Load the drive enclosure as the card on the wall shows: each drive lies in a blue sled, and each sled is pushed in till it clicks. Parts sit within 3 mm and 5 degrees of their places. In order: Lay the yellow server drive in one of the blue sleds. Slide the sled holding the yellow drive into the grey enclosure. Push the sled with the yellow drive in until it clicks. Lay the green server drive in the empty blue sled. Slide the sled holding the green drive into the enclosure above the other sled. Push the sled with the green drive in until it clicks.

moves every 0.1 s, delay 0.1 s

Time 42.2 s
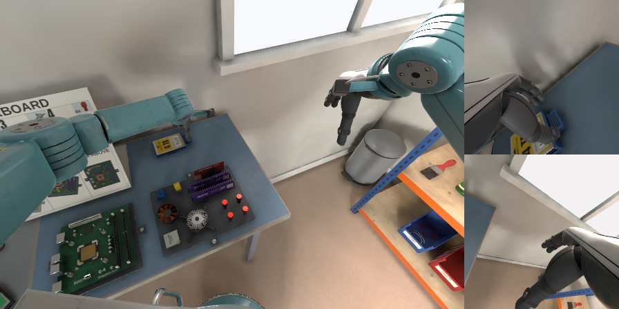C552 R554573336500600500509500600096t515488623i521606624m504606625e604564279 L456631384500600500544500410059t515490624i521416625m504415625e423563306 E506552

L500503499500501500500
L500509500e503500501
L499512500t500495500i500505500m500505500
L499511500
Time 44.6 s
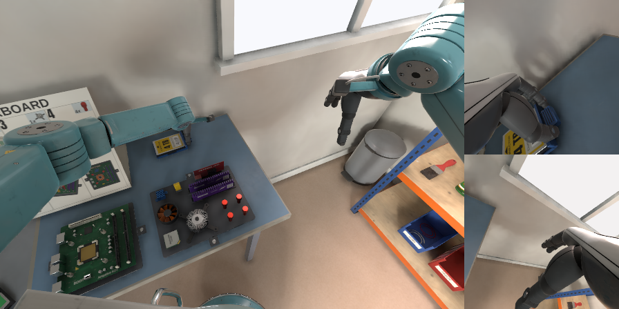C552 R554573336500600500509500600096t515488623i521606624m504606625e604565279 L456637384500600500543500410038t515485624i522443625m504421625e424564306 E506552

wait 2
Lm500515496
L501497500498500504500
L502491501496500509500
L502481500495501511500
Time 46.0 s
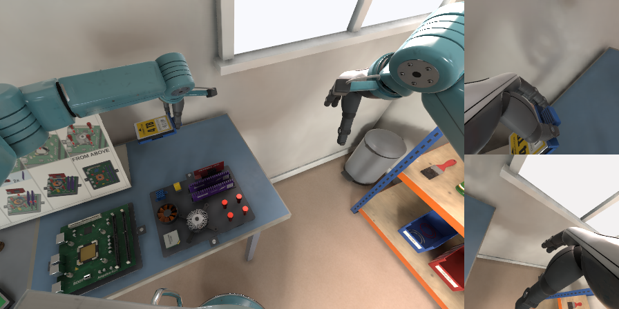C552 R554573336500600500509500600096t515488623i521606624m504606625e604564279 L455601370486599495543501410038t516485625i522443626m504422625e413549307 E506552

L497455467e482481495
L497459470e486483496
L498466476e490483497
L499478484e494486498
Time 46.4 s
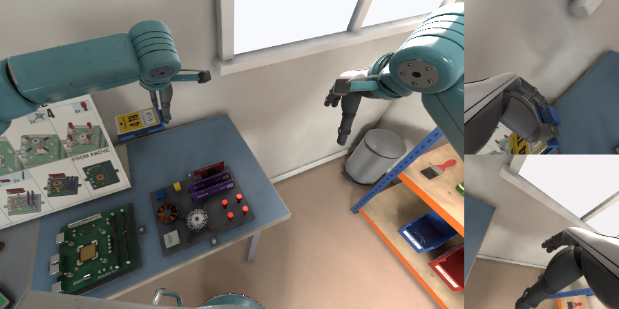C552 R554573336500600500509500600096t515488623i521606624m504606625e604564279 L453584357486599495543501410038t516485625i522443626m504422625e405541305 E506552

L500489493e497491499
hold
hold
hold
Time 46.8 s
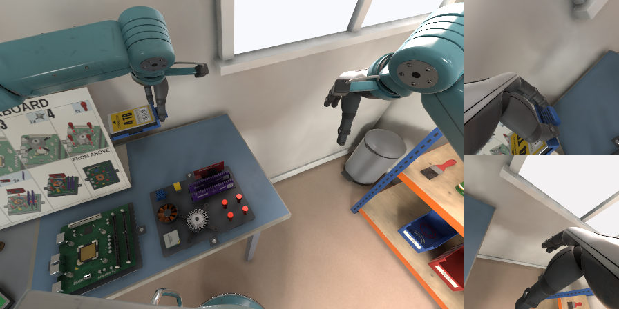C552 R554573336500600500509500600096t515488623i521606624m504606625e604564279 L453580354486599494543501410038t516485625i522443626m504422625e403538304 E506552

B499501500
B497505500
B494510500
B490515500
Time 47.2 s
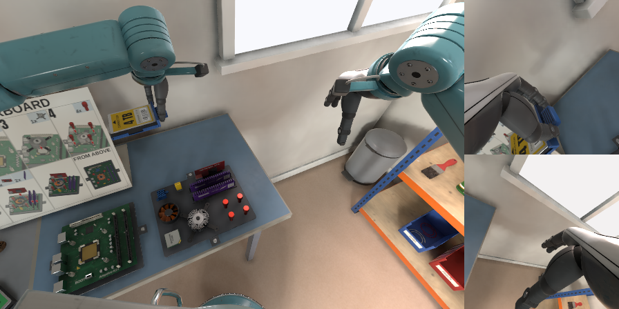C552 R554573336500600500509500600096t515488623i521606624m504606625e603564279 L453580354486599494543500410038t516485625i522443626m504422625e403538304 E506552

B487520500
B484525500
L499500500 B481529500
B478534500
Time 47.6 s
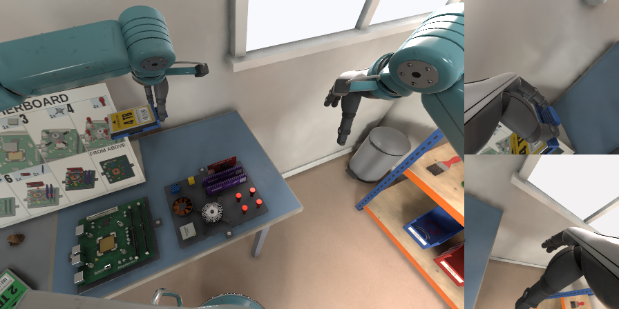C552 R554573336500600500509500600096t515488623i521606624m504606625e605564280 L453580354486599494543500410038t516485625i522443626m504422625e405538305 E506552

B475538500
B473541501
B471545501
B469548500
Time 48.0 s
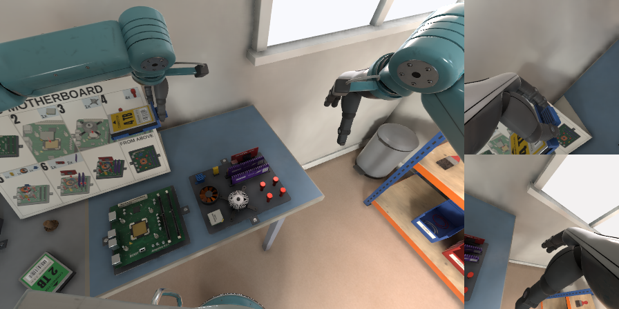C552 R554573336500600500509500600096t515488623i521606624m504606625e603564279 L453580354486599494543501410038t516485625i522443626m504422625e403538304 E506552

B467551500
B465554500
B464556500
B463557500
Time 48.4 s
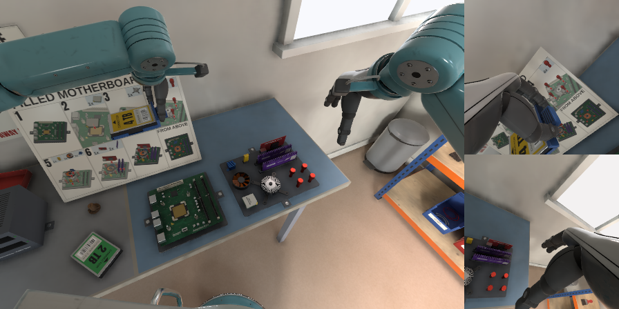C552 R554573336500600500509500600096t515488623i521606624m504606625e604564279 L453580354486599494543500410038t516485625i522443626m504422625e403538305 E506552

B462558501
B461559501
B461560500
B462560500
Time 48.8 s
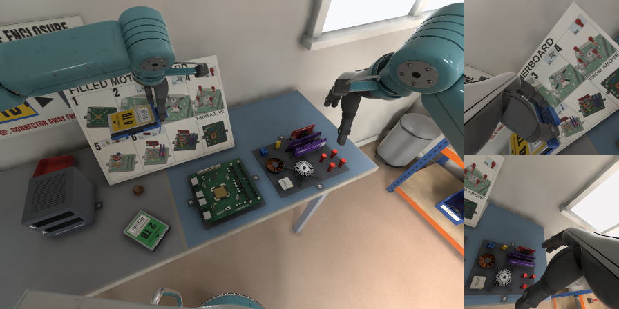C552 R554573336500600500509500600096t515488623i521606624m504606625e604564279 L453580354486599494543500410038t516485625i522443626m504422625e403538305 E506552

B462559500
B462558500
B463557500
B464555500
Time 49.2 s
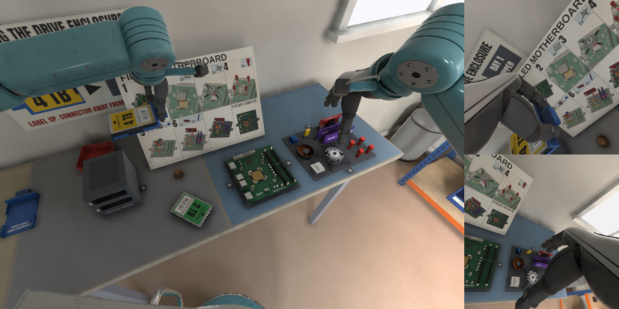C552 R554573336500600500509500600096t515488623i521606624m504606625e607564281 L453580354486599494543500410038t516485625i522443626m504422625e407538306 E506552

B465553501
B467551501
B470548500
B472544500
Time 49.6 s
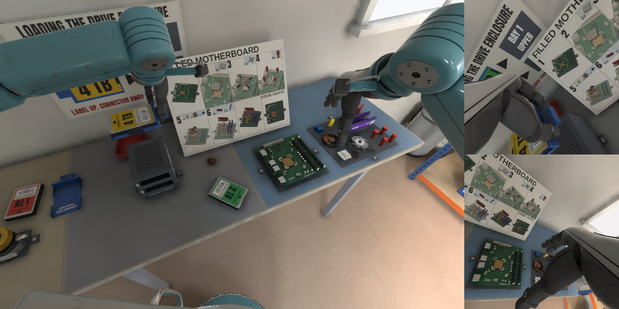C552 R554573336500600500509500600096t515488623i521606624m504606625e607564281 L453580354486599494543501410038t516485625i522443626m504422625e406538306 E506552

B473540500
B476537500
B479533500
B482528500
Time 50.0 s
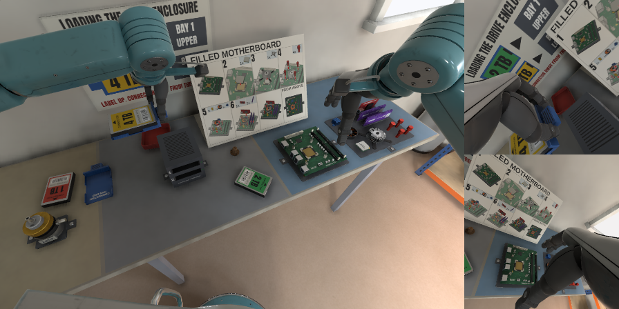C552 R554573336500600500509500600096t515488623i521606624m504606625e606564281 L453580354486599494543501410038t516485625i522443626m504422625e405538306 E506552

B485523500
B488519500
B491514500
B494509500
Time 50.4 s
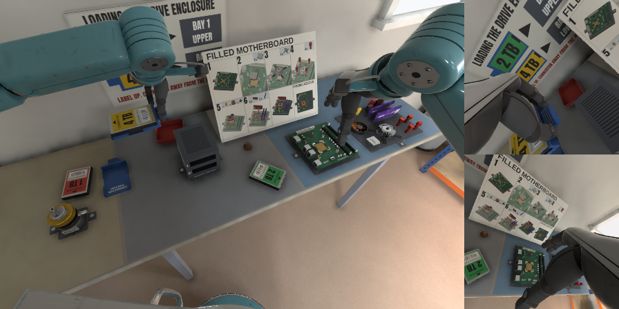C552 R554573336500600500509500600096t515488623i521606624m504606625e604564279 L453580354487599494543500410038t516485625i522443626m504422625e404538305 E506552

hold
hold
hold
hold
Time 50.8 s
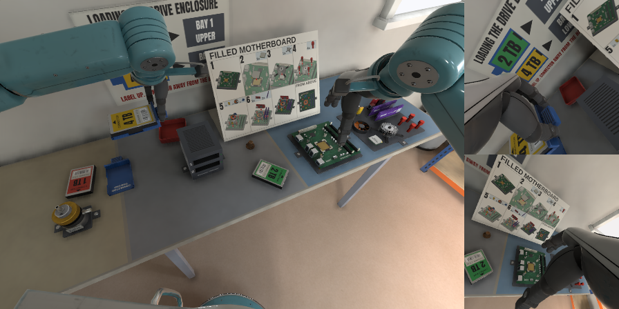C552 R554573336500600500509500600096t515488623i521606624m504606625e603564279 L453580354486599494543500410038t516485625i522443626m504422625e403538304 E506552

hold
hold
hold
L510505488500508500500
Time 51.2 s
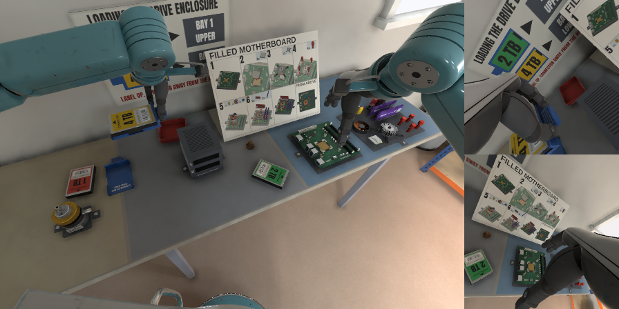C552 R554573336500600500509500600096t515488623i521606624m504606625e604564279 L453580354486599494543500410038t516485625i522443626m504422625e403538305 E506552

L520510475500517500500
L526514465499522501500
L530516462499525501500t503457485i497527486m501515495
L532518461499527500500
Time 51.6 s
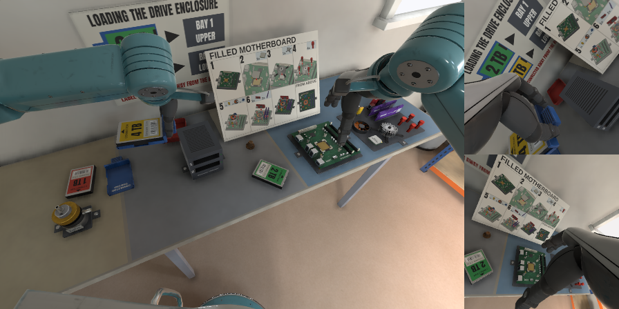C552 R554573336500600500509500600096t515488623i521606624m504606625e604564279 L463586341485599498514500401038t515485625i522443626m504422625e402542304 E506552

L532518461499528500500e501508500
L531518461499529500500e503509500
L531519463499529500500e505509501
L531519466500530500500e506509502
